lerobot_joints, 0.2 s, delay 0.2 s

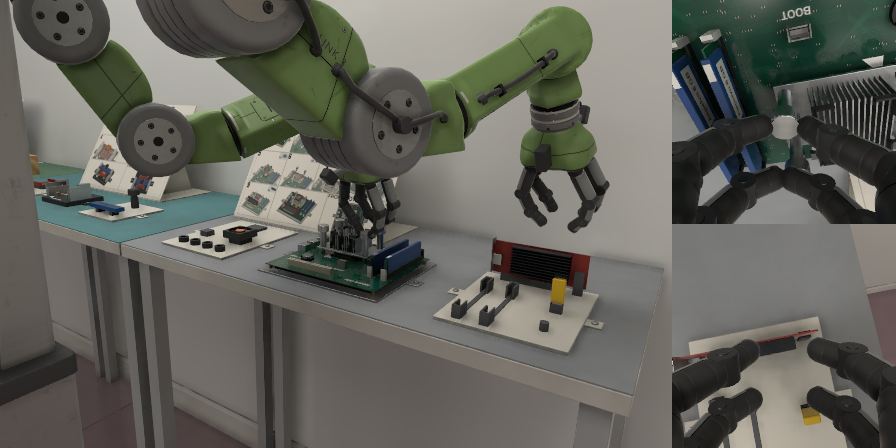R joints 18 -12 54 71 150 106 -131, 569 -337 1020, 42 -7 -90, -17 -99 0, 30, tips 18 -23 147, 18 23 147, -18 23 147, -18 -23 147. L joints -30 17 5 90 134 120 65, 528 -35 962, 25 -5 -97, 22 98 1, 14, tips 18 15 146, 18 -15 146, -18 -6 143, -18 5 143. Torso joints 845. Base. Camera -232 -488 1192, 79 56 -25, 58 -82 1
{"right_j1.pos": 17.6, "right_j2.pos": -12.3, "right_j3.pos": 54.1, "right_j4.pos": 70.7, "right_j5.pos": 149.9, "right_j6.pos": 105.8, "right_j7.pos": -130.7, "right_grip.pos": 23, "right_thumb_x.pos": 18.4, "right_thumb_y.pos": -22.6, "right_thumb_z.pos": 146.5, "right_index_x.pos": 18.4, "right_index_y.pos": 22.9, "right_index_z.pos": 146.8, "right_middle_x.pos": -18.4, "right_middle_y.pos": 23.1, "right_middle_z.pos": 146.9, "right_ring_x.pos": -18.4, "right_ring_y.pos": -23.2, "right_ring_z.pos": 146.8, "left_j1.pos": -29.8, "left_j2.pos": 16.7, "left_j3.pos": 4.6, "left_j4.pos": 90.3, "left_j5.pos": 134.2, "left_j6.pos": 120.4, "left_j7.pos": 64.9, "left_grip.pos": 11, "left_thumb_x.pos": 18.1, "left_thumb_y.pos": 15.2, "left_thumb_z.pos": 146.3, "left_index_x.pos": 18.4, "left_index_y.pos": -14.9, "left_index_z.pos": 146.0, "left_middle_x.pos": -18.4, "left_middle_y.pos": -6.0, "left_middle_z.pos": 142.9, "left_ring_x.pos": -18.4, "left_ring_y.pos": 5.5, "left_ring_z.pos": 143.0, "t1.pos": 845.2, "forward.pos": 0.0, "left.pos": 0.0, "turn_left.pos": 0.0}

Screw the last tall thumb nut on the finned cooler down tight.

{"right_j1.pos": 17.5, "right_j2.pos": -12.3, "right_j3.pos": 54.1, "right_j4.pos": 70.7, "right_j5.pos": 149.9, "right_j6.pos": 105.7, "right_j7.pos": -130.6, "right_grip.pos": 24, "right_thumb_x.pos": 18.4, "right_thumb_y.pos": -23.3, "right_thumb_z.pos": 146.4, "right_index_x.pos": 18.4, "right_index_y.pos": 23.6, "right_index_z.pos": 147.2, "right_middle_x.pos": -18.4, "right_middle_y.pos": 23.5, "right_middle_z.pos": 147.0, "right_ring_x.pos": -18.4, "right_ring_y.pos": -23.6, "right_ring_z.pos": 146.9, "left_j1.pos": -24.1, "left_j2.pos": 16.9, "left_j3.pos": 7.8, "left_j4.pos": 86.0, "left_j5.pos": 147.1, "left_j6.pos": 123.7, "left_j7.pos": 5.3, "left_grip.pos": 0, "left_thumb_x.pos": 18.1, "left_thumb_y.pos": 4.7, "left_thumb_z.pos": 141.8, "left_index_x.pos": 18.4, "left_index_y.pos": -0.5, "left_index_z.pos": 140.6, "left_middle_x.pos": -18.4, "left_middle_y.pos": -0.5, "left_middle_z.pos": 140.5, "left_ring_x.pos": -18.4, "left_ring_y.pos": 1.1, "left_ring_z.pos": 141.1, "t1.pos": 845.3, "forward.pos": -0.1, "left.pos": 0.1, "turn_left.pos": 0.0}
